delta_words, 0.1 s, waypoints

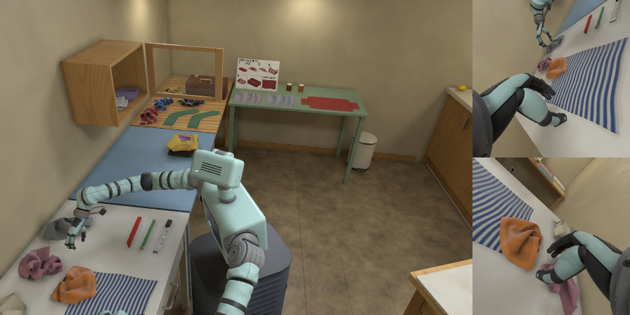R -620 1100 1004, -3 100 -8, -38 -9 -92, 39, tips 13 14 104, 17 65 105, 3 65 105. L -369 1087 631, -11 99 10, 74 15 -66, 41, tips 13 -12 104, 17 -66 105, 4 -66 105. Base. Camera 1227, 3 54 84, 100 -5 0

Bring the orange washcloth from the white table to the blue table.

R down 2 near 1 close 6t500503500i500498500m500499500 L left 6 away 10 tipaway 0 close 9t500495500i500504500m500504500 B500500500
